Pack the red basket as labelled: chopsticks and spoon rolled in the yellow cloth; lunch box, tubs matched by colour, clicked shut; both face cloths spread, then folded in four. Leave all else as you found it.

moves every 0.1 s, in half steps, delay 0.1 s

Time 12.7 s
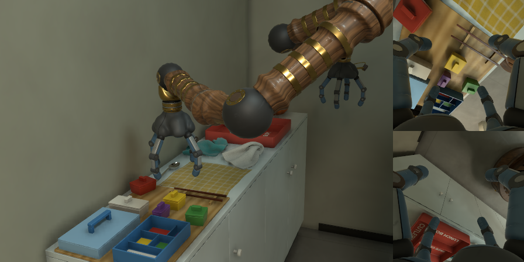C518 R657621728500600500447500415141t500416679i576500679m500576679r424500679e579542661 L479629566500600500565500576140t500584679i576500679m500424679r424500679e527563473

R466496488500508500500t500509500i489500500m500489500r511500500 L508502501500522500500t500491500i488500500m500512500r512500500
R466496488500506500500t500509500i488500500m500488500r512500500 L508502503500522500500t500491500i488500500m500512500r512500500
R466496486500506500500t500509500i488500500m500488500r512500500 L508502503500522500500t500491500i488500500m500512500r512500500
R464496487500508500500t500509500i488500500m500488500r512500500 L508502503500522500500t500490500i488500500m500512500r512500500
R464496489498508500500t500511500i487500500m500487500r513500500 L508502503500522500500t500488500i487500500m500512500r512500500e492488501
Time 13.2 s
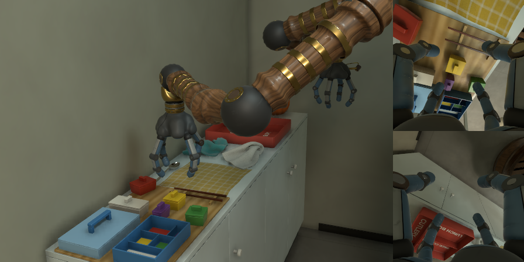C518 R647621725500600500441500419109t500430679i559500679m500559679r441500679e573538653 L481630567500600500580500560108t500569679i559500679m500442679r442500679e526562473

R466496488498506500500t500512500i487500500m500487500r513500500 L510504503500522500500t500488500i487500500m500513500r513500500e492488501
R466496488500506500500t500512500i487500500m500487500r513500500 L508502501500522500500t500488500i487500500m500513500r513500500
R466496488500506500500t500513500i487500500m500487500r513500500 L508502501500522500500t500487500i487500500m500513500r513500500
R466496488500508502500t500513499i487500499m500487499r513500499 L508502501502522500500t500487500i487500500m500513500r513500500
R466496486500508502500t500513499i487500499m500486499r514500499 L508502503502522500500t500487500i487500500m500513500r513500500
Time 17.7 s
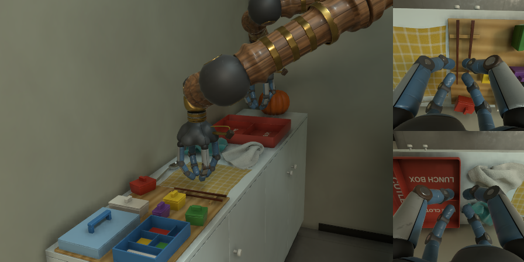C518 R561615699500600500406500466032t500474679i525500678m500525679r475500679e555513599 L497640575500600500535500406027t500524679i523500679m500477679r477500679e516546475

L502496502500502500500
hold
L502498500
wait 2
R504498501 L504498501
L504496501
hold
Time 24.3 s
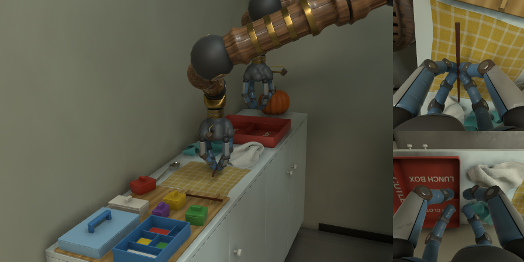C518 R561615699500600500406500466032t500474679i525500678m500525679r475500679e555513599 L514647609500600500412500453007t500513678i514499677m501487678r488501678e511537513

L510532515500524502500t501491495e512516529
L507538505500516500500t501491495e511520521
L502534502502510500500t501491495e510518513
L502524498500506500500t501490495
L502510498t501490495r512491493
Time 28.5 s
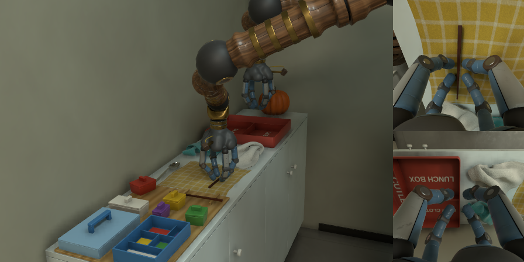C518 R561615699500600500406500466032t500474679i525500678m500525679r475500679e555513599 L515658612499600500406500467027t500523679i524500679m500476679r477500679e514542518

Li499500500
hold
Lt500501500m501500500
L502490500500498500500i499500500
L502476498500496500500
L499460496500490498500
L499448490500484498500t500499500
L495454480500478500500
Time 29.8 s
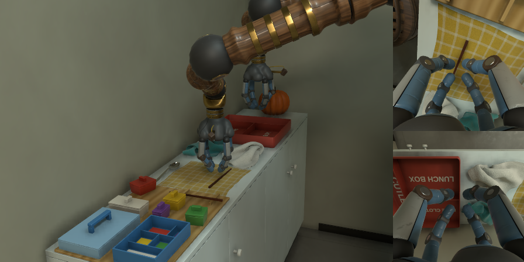C518 R561615699500600500406500466032t500474679i525500678m500525679r475500679e555513599 L511645603500600500424500435027t500523679i523500679m500476679r477500679e510538505

L489500463498466500500
L487500463498466500500e502504469
L487498463500468500500
L487498463500468500500
L489500463500466500500
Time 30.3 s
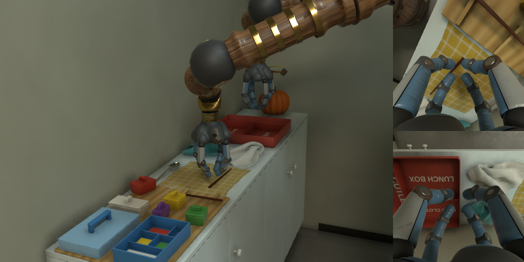C518 R561615699500600500406500466032t500474679i525500678m500525679r475500679e555513600 L507646593500600500449500414027t500523679i523500679m500476679r477500679e511540494

L489498463500466500500
L489498463498466500500
L487498463498466500500e505506473
L487498463500468500500e504504471
L487498465500468500500
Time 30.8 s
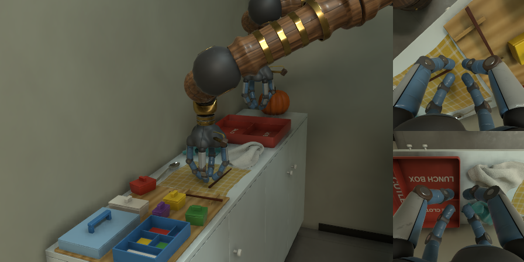C518 R561615699500600500406500466032t500474679i525500678m500525679r475500679e555513600 L503645582500600500479500402027t500523679i523500679m500476679r477500679e513542484

L489498463500466500500
L489498463500466500500
L487500463498466500500
L489502465498466500500
L490506467500466500500e511510474
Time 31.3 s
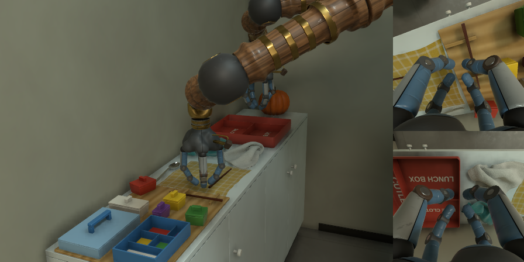C518 R561615699500600500406500466032t500474679i525500678m500525679r475500679e555513600 L500646572501600500512500401027t500523679i523500679m500476679r477500679e516546474

L490510467500468500500
L490522473500474500500
L496536484500480500500
L501540494498488502500
L502532500498494502500
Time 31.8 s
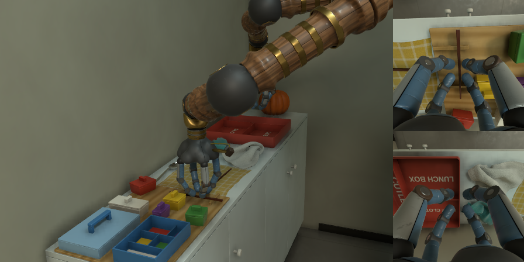C518 R561615699500600500406500466032t500474679i525500678m500525679r475500679e555513600 L497653566501600500533500406027t500523679i523500679m500476679r477500679e520551470

L504518501r499500500
L502506500500498500500
hold
Lt500501500m499500500
hold
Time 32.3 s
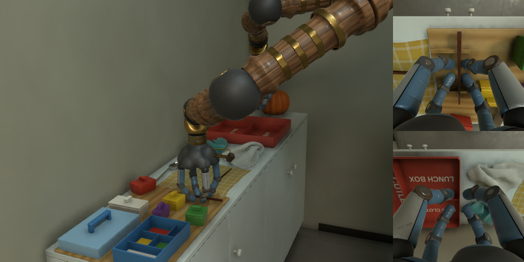C518 R561615699500600500406500466032t500474679i525500678m500525679r475500679e555513600 L497656567500600500535500406026t500523679i523500679m501476679r477500679e521552470

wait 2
Li501500500
hold
L504498499t500496500i495500500m500505500r505500500
L502496498i495500500
L502496498500502502500t500495500i495500500m500505500r505500500
Lt500495500i495500500m500505500r505500500
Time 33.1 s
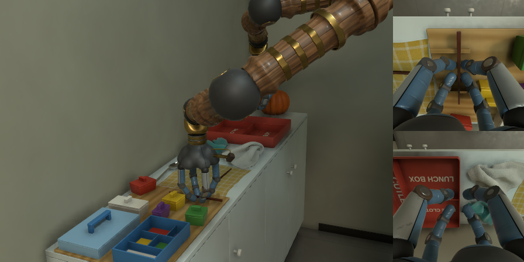C518 R561615699500600500406500466032t500474679i525500678m500525679r475500679e555513599 L497656566500600500534500406018t500519679i519500679m500481679r481500679e521552470

Lt500495500i495500500m500505500r505500500
Lt500495500i494500500m500505500r505500500
Lt500499499i498500499m500502499r502500499
Lt500496497i493501496m500507496r507500496
Lt500492495i487501492m499513492r512500492
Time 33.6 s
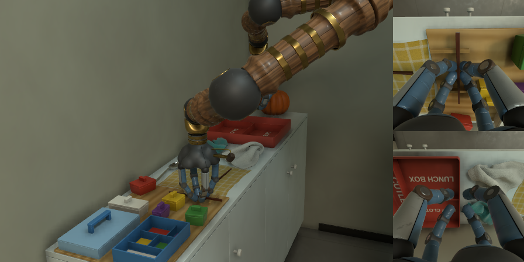C518 R561615699500600500406500466032t500474679i525500678m500525679r475500679e555513599 L497655566500600500534500406011t500515679i515499679m501485679r485501679e521552470

Lt500490494i485501490m499515491r514499491
Li486503492m498512493r512497493
Li488504493r510496495
Lt500492496i488505493r510495495
Lm497512493
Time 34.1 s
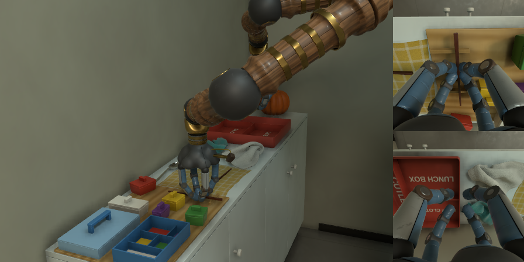C518 R561615699500600500406500466032t500474679i525500678m500525679r475500679e555513599 L497655566500600500534500406007t500513678i513498678m501487677r488502677e521552470

L502492502
L503480504500502500500
L505466507500508500500i488506493r510494494
L508458513500514500500e483474510
L509460523500522500500t500491495i488507493r510493494e479472521
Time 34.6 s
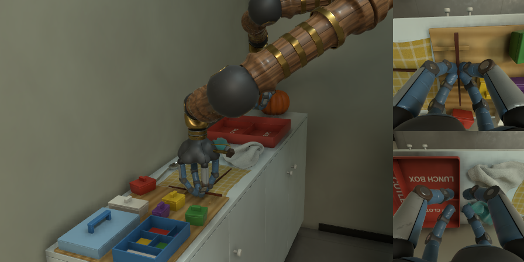C518 R561615699500600500406500466032t500474679i525500678m500525679r475500679e555513599 L498649568500600500529500404007t500514678i513498678m501487677r488502677e519549470

L508472531500530500500e480478531
L511486537500534500500e483484539
L511492537500534500500i488508493m496511494
L511496537500532500500
L511498537500532500500i488509493r510492495
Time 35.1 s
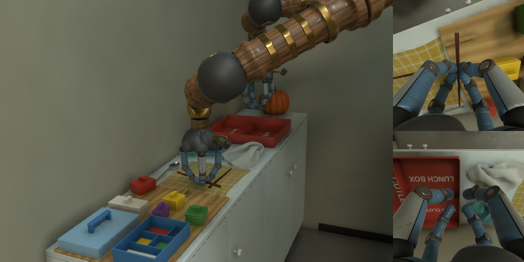C518 R561615699500600500406500466032t500474679i525500678m500525679r475500679e555513599 L500646577500600500499500400007t500513678i513498678m501487678r488502677e514544478

L511498537500534500500
L511498535500534500500
L511498535500534500500
L511498537500534500500t501491495i487509492m495512493r510492494e490488544
L511498537500534502500e490486544
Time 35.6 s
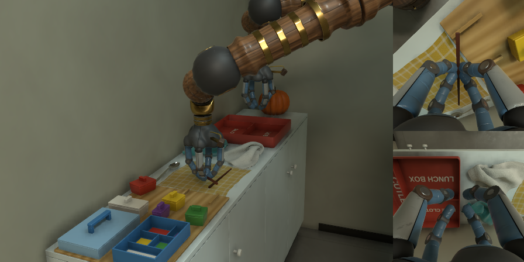C518 R561615699500600500406500466032t500474679i525500678m500525679r475500679e555513599 L502646587500600500467500406007t500513678i513498678m501487678r488501678e512541489

L511498537500534502500e493490541
L511498535500534500500e497494541
L509498535502532500500e497494541
L511498535502532500500
L511498535500534500500
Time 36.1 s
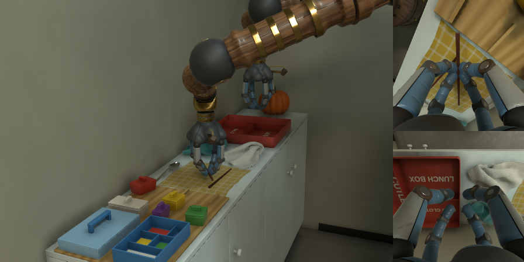C518 R561615699500600500406500466032t500474679i525500678m500525679r475500679e555513599 L505646597500600500439500421007t500513678i513498678m501487678r488501678e510539499

L511498537500534500500
L511498537500534502500t501491495m494512493r510491494
L511500535500534502500
L508502533500532500500
L508508533500532500500e504498544
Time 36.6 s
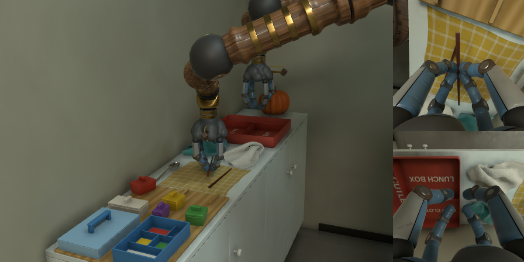C518 R561615699500600500406500466032t500474679i525500678m500525679r475500679e555513599 L507646607500600500417500445007t500513678i513498678m501487678r488501678e511537510

L510516531502534500500e506500544
L509526523502530502500
L506536511500520502500
L503538504500512500500
L502530500500508500500t501491495m493512493
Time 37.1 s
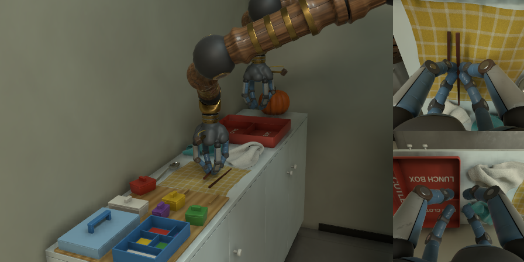C518 R561615699500600500406500466032t500474679i525500678m500525679r475500679e555513599 L508654612500600500406500466007t500513678i513498678m501487678r488501678e513540517

L500518498t501491495
Lt501491494
Lt501491494m493512493
Lt501491495i488509493
L502498500500502500500t501491495
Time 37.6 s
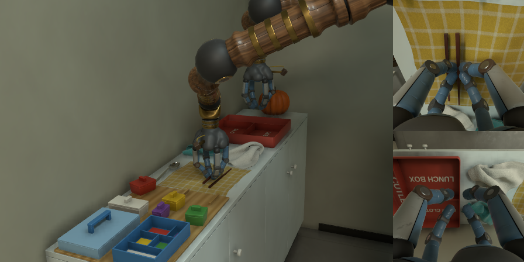C518 R561615699500600500406500466032t500474679i525500678m500525679r475500679e555513599 L508657612500600500406500467007t500513678i513498678m501487678r488501678e514541518

Lt501491495
Lt501491495m492512493
Lt501495498i494504497m496506497r505496497
Lt500499500i499500500m501500500r501500500
Lt500501500i501500500m500499500r499500500
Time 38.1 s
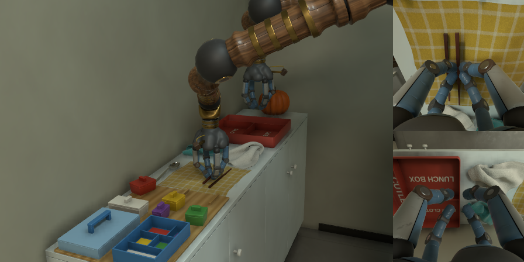C518 R561615699500600500406500466032t500474679i525500678m500525679r475500679e555513599 L508657612500600500405500468009t500514678i514498678m501486678r487502678e514541518

Lt500502500i501501500m500499500r498499500
Lt500502499i502501499m499498499r498499499
Lt500502499i502501499m499498499r497499499
Lt500502499i502501499m499498499r497499500
Lm499498500
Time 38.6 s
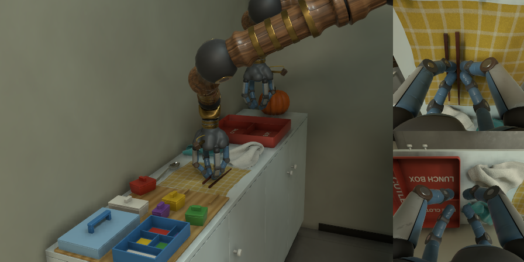C518 R561615699500600500406500466032t500474679i525500678m500525679r475500679e555513599 L508657612500600500405500468014t500517677i517498678m501483677r484501677e514541518

hold
Lt500501501i502501501m500499501r498499501
Lm500499501
Lt500501501m499499501r498499501
Lm499499501
R495498495500496500500t500505500i496500500m500496500r504500500 L502494500t500507501i507501501m500493501r493500501
R484500484502490502500t500508496i490500495m500489495r511500495 L502484500t500511500i511501500m500489500r489500500
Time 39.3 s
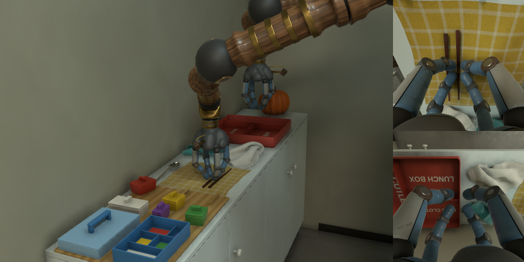C518 R561615699500600500407500465030t500475679i525500679m500525679r475500679e555513599 L508656612500600500405500468022t500521679i520500678m500480679r480500679e514541518

R468502472502482502500t500502500i499500500m500498500r502500500 L502472498500498500500t500509500i510500500m500491500
R455502462502476502500t500504498i495500497m500494497r506500497 L502464498r494500500
R444502455504470503500t500512494i483500491m500483490r517500490 L501458496e489478495
R437504450504468503500t500499500i501500501m500501500r499500500 L501454494500498500500e489476491
R435506448504466503500t500505498i493500497m500493497r508500497 L500456486e488474485
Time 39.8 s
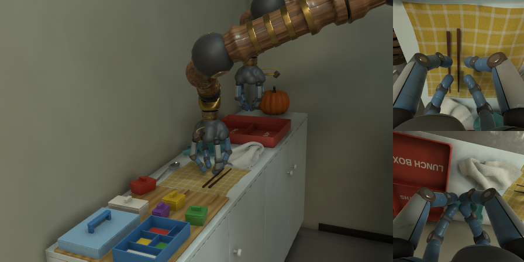C518 R547616688498600503417500443007t500486674i512500673m500512673r488500673e557513587 L508647611500600500406500466039t500530679i530500678m500471679r470500679e511536515

R433504448504466503500t500493504i509500506m500509506r491500506 L499460476e489478477
R435504448504466503500t500501500i498500500m500499500r501500500 L498468466
R435504448505466505500t500494503i507500504m500508504r492500504 L497474462500500500500
R435506448505464505500 L497480458
R435506448504464503500 L496484454
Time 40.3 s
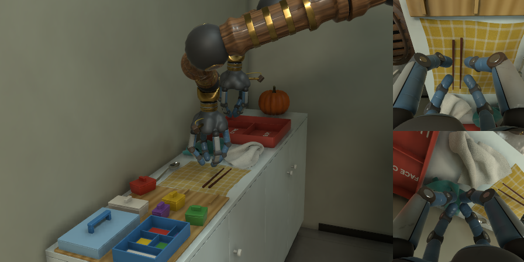C518 R528618674493600506441501420020t500480678i519500678m500519678r481500678e560515575 L507639602499600500406500466039t500530679i530500678m500471679r470500679e508531505

R435504450504466503500 L496488454
R435504450505466505500 L496490454e497492462
R435506448505466505500e511518478 L496490454e497488462
R437508448504466503500e510522483 L494490454e497486464
R435510448504466503500 L496490454e499492462
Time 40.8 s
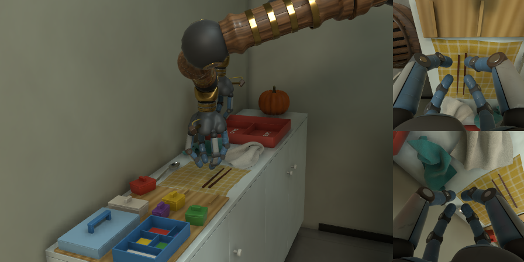C518 R509620660489599507470503405023t500479679i521500678m500521678r480500678e563518566 L505636589500600500406500466039t500530679i530500678m500471679r470500679e507527492

R435516448505466505500 L496490456e501494460
R436520446505466505500 L496490456
R438524444506468503500 L496490454
R440528445508468503500 L496490454
R440530445509468505500 L496490454
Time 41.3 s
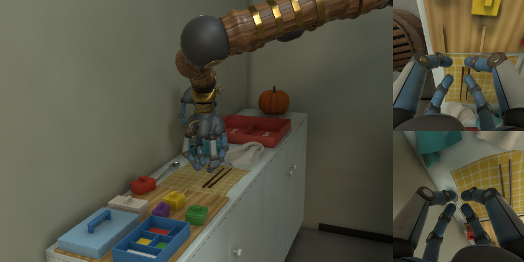C518 R491626645484598509501509400023t500479679i521500678m500521678r479500678e566524563 L503634577500600500406500466039t500530679i530500678m500471679r470500679e507525480

R440532445507470505500 L496490454
R440534445506470503500 L496490454e505488463
R441540451506470503500 L496490454e505484463
R446548457507474505500 L496490454
R456554471505482505500 L497492458
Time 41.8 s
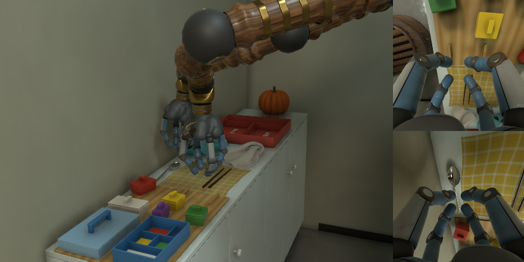C518 R474637631480597510528516405023t500479679i521500678m500521678r479500678e568532565 L501632564500600500406500466039t500530679i530500678m500471679r470500679e509521468

R470556490503490504500 L497492464
R484552502500496502500 L498492472
R491540507 L499494480
R499524506 L500496486
hold
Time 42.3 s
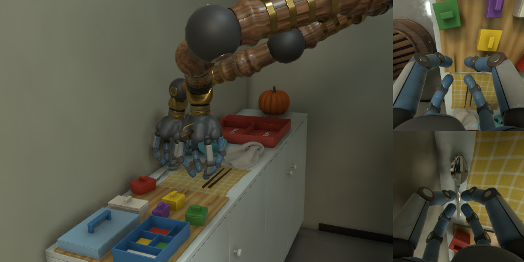C518 R468650630479597511533517407023t500479679i521500678m500521678r479500678e567539575 L500630557500600500406500466039t500530679i530500678m500471679r470500679e511520461

R502498500
hold
hold
hold
hold
R504496503
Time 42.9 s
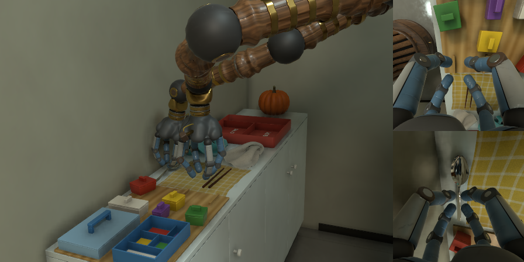C518 R468650630478597511532517407023t500479679i521500678m500521678r479500678e567539575 L500630556500600500406500466039t500530679i530500678m500471679r470500679e511520461

hold
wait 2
R502500500
R502504502
R502508502
R502510502
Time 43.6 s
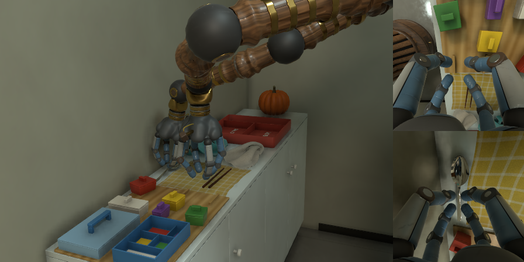C518 R468650630478597511532517407023t500479679i521500678m500521678r479500678e567540575 L500630556500600500406500466039t500530679i530500678m500471679r470500679e511520461

R501510504
R501508504
R503508504
R502508502
R500508502
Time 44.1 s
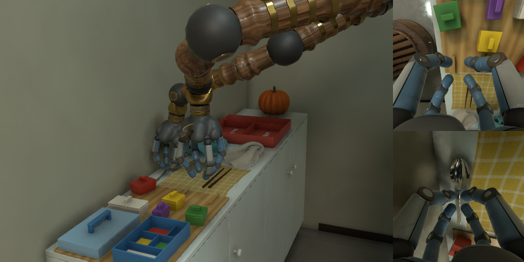C518 R467654631478597511532517407023t500479679i521500678m500521678r479500678e567542578 L500630556500600500406500466039t500530679i530500678m500471679r470500679e511520461

R500508502
R500508502
R500508502
hold
R504500501
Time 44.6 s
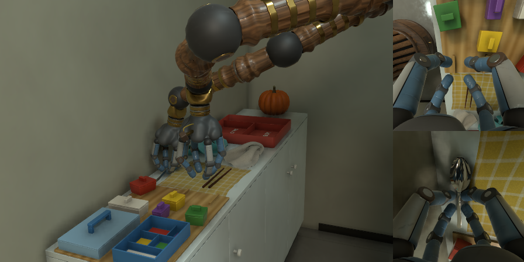C518 R466656631478597511532517407023t500479679i521500678m500521678r479500678e567543581 L500630556500600500406500466039t500530679i530500678m500471679r470500679e511520461

hold
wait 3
Rt500504500i496500500m500496500r504500500
hold
Rt500505500i495500500m500495500r505500500
Rt500505500i495500500m500495500r505500500
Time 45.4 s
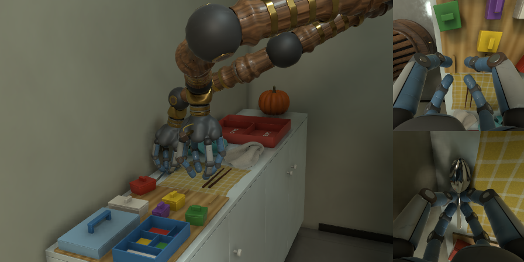C518 R466657631478597511532517407016t500483679i517500679m500518679r483500679e567543581 L500630556500600500406500466039t500530679i530500678m500471679r470500679e511520461

Rt500501500i495500500m500495500r505500500
Rt500501499i497500499m500498499r502500499
Rt500506496i491499494m499492494r508501494
Rt500511494i486499491m499486491r514501491
Rt500512493i484499490m499485491r516501491
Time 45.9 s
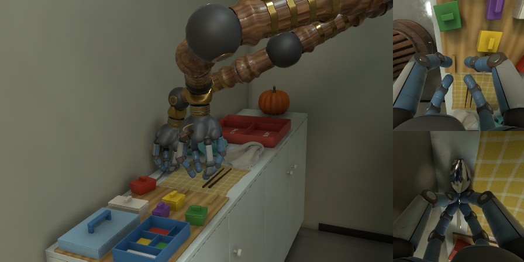C518 R466657631478597511532517407008t500485678i513501678m501513677r488499676e567543581 L500630556500600500406500466039t500530679i530500678m500471679r470500679e511520461

Rm499487493r511501494
Rt500508495i489497493m499491495r506502496
Rt500504499i496497498m500496498r500502500
Rt500502499i498497499m500498499r499502501
hold
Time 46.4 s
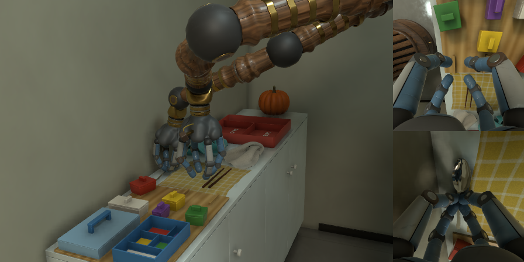C518 R466656631478597511532518407007t500486678i513501677m501512677r489499676e567543581 L500630556500600500406500466039t500530679i530500678m500471679r470500679e511520461

hold
R504498501
R506494501t500504498i496497498
R506492501
R506488499
R506488499i496498498m500497498r501501499
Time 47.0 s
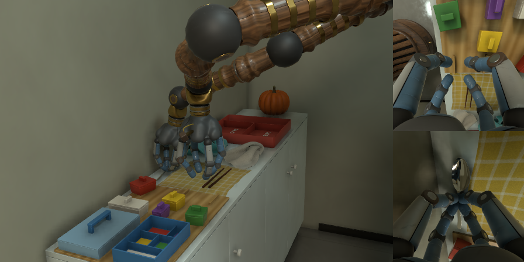C518 R467655631478597511532517407006t500487677i512499677m500512676r488500677e567542579 L500630556500600500406500466039t500530679i530500678m500471679r470500679e511520461

R506488499i496501498r504500498
R506488499t500502499
R504488499m500497499
R504492499t500502499i496501498m500496499
Rt500504498i494501497m500495498r506500497
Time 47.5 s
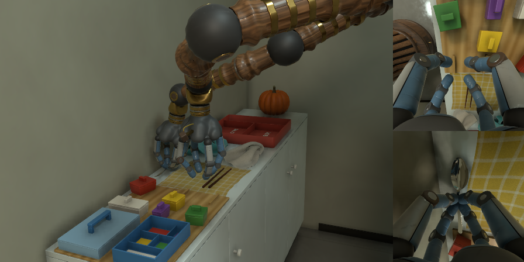C518 R468653631478597511532517407005t500487677i512500677m500512677r489500677e567541577 L500630556500600500406500466039t500530679i530500678m500471679r470500679e511520461

Rt500499502i502500502m500502502r499500502
Rt500502502i499501502m500499502r502500502
Rt500503501i498500501r503500501
Rt500506500i495500500m499496500r505500500
Rt500507499i494500499m499494499r506500499
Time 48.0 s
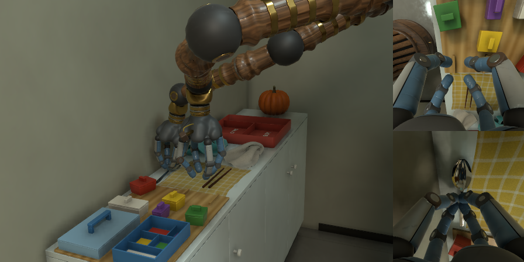C518 R468653631478597511532517407005t500488680i512500680m500513680r489500680e567541577 L500630556500600500406500466039t500530679i530500678m500471679r470500679e511520461

Ri493500499m500493499
Rt500507496i492500496m500492496r509500495
R504500499i493500496
R504500497497500496500t500501497i498500497m500498497r503500497
R504500497495500493500t500494498i505500498m500505498r495499498
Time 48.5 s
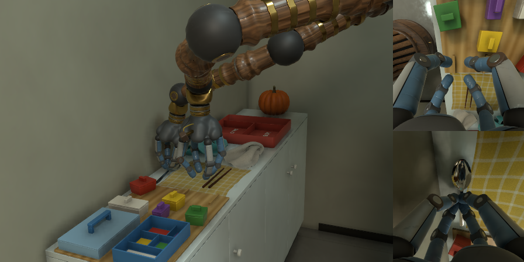C518 R468653630479597510533517407004t500489680i511500680m500512680r489500680e567541578 L500630556500600500406500466039t500530679i530500678m500471679r470500679e511520461

R502500498495500491500t500491500i508500499m500508499r491500499
R502500498495500493500t500493499i508501499r492500499
R504498497495500493500i505500500
R506498499497500492500
hold
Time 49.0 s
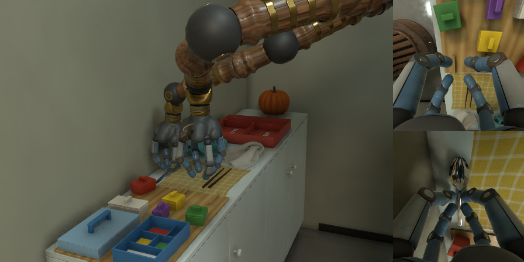C518 R468653629487599506534510406020t500480678i519500678m500520679r481500679e565541586 L500630556500600500406500466039t500530679i530500678m500471679r470500679e511520461

R504498499
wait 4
R504500501
R502506502
R502508502
R502508502
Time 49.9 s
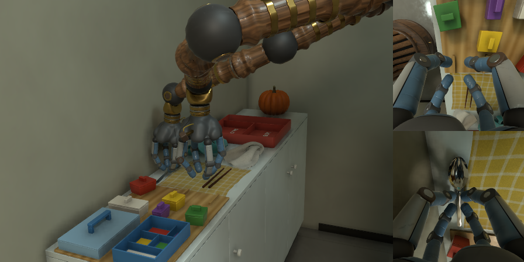C518 R468655629488599506534510406020t500480678i519500678m500520679r480500679e565542588 L500630556500600500406500466039t500530679i530500678m500471679r470500679e511520461

R504506499
R504506499
R504506501
R504508503
hold
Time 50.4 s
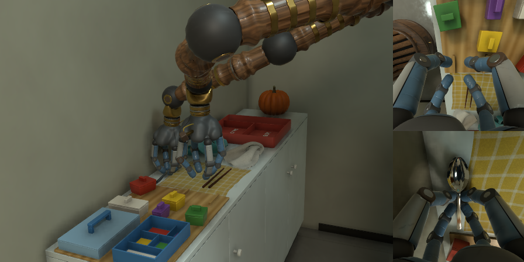C518 R468657630488599506534510406020t500480678i519500678m500519679r480500679e565543590 L500630556500600500406500466039t500530679i530500678m500471679r470500679e511520461

R504502501
Ri501500501
Rm499501501
Rm499502501
hold
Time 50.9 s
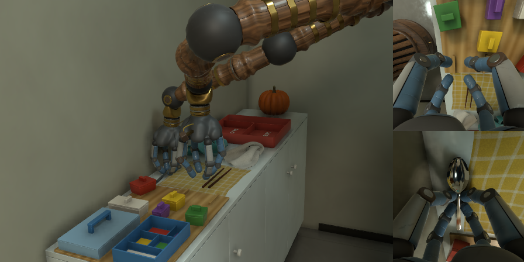C518 R467657630488599506534510406019t500480678i519500678m501519678r480500679e565543591 L500630556500600500406500466039t500530679i530500678m500471679r470500679e511520461

Rt500504501i496500501m499496501r504500501
Rr504500500
Rt500505500i496500500m500496500r505500500
Rt500501499i497500500m500501500r501500499
Rt500505498i495500498m500495498r507500497
